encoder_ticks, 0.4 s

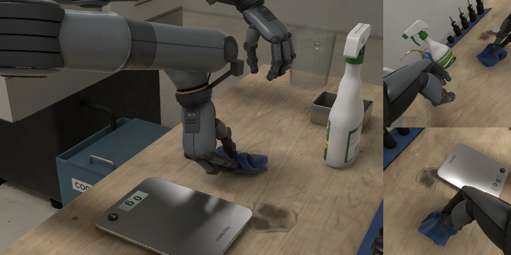R joints 87 75 -95 97 -96 72 1, 585 -262 39, 60 23 -77, -49 -65 -58, 2, tips 16 31 124, 24 50 125, 6 49 123, -14 42 56. L joints 84 18 -53 51 79 -67 -10, 721 -66 137, -3 2 -100, -57 82 3, 30, tips 17 -23 124, 26 -70 125, 6 -70 125, -15 -70 121. Torso joints 621. Camera 323 -1056 536, 21 87 -45, 97 -24 -1
3036,2904,972,3156,956,2865,2058,2,16,31,124,24,50,125,6,49,123,-14,42,56,2999,2253,1450,2626,2952,1288,1929,30,17,-23,124,26,-70,125,6,-70,125,-15,-70,121,621

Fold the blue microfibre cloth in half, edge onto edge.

3017,2932,971,3161,972,2850,2011,0,23,74,103,22,29,115,6,34,114,-13,42,57,2998,2253,1450,2627,2952,1288,1930,30,17,-24,123,26,-70,125,6,-70,125,-14,-70,121,621
